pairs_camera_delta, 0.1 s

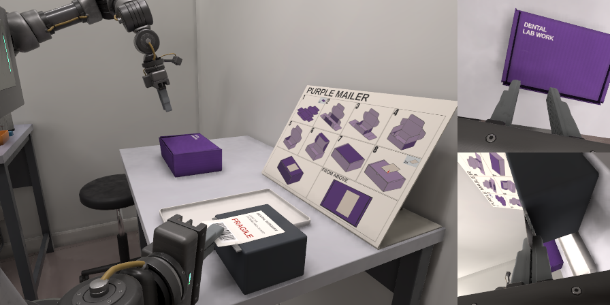R -22 125 446, 43 -17 89, -12 96 24, 0. L -207 -153 979, 22 90 38, 38 28 -88, 36. Base. Camera 330, 0 -96 -29

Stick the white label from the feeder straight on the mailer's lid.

R: position x=+0 y=+2 z=+0 rotation rx=-0.2 ry=-0.1 rz=+0.5 grip=-1 | L: position x=+0 y=+0 z=+0 | base forward=+0 left=+0 turn_left=+0.0
